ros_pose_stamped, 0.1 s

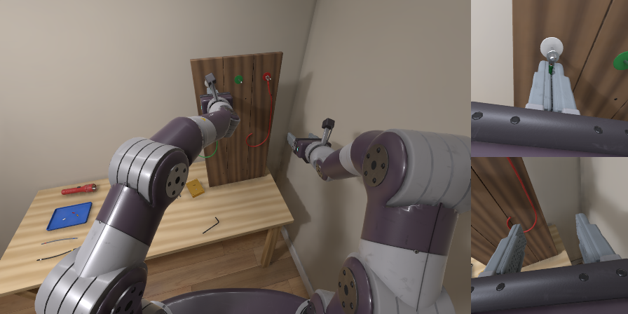R 574 -238 467, 94 6 -33, 4 -100 -6, 66. L 682 73 585, 97 24 -10, 24 -97 -1, 6. Base. Camera 24 -2 909, 72 -1 -70, -1 -100 0
right_pose: {position: {x: 0.5743, y: -0.2377, z: 0.4666}, orientation: {x: -0.816, y: 0.000, z: -0.577, w: 0.035}}
right_gripper: {position: 0.0661}
left_pose: {position: {x: 0.6821, y: 0.0733, z: 0.5849}, orientation: {x: -0.736, y: -0.086, z: -0.667, w: 0.084}}
left_gripper: {position: 0.0056}
base: {forward: 0.0000, left: 0.0000, turn_left: 0.000}

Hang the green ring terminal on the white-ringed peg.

right_pose: {position: {x: 0.5746, y: -0.2377, z: 0.4666}, orientation: {x: -0.816, y: 0.000, z: -0.577, w: 0.035}}
left_pose: {position: {x: 0.6946, y: 0.0763, z: 0.5828}, orientation: {x: -0.735, y: -0.085, z: -0.667, w: 0.084}}
left_gripper: {position: 0.0000}
base: {forward: 0.0000, left: -0.0001, turn_left: 0.000}
